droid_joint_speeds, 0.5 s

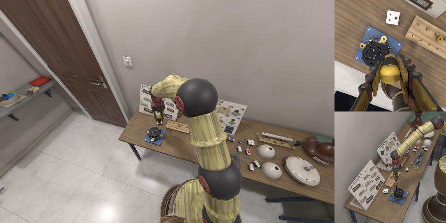R joints -29 29 8 92 0 50 -168, 581 302 238, 0 -1 -100, 29 -96 1, 31. Torso joints 271. Base. Camera 55 201 958, 64 4 -77, 7 -100 0

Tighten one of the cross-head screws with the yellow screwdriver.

[0.01, 0.00, 0.01, -0.01, 0.02, 0.00, 0.59, 0.84, 0.000, 0.000, 0.000, 0.000]
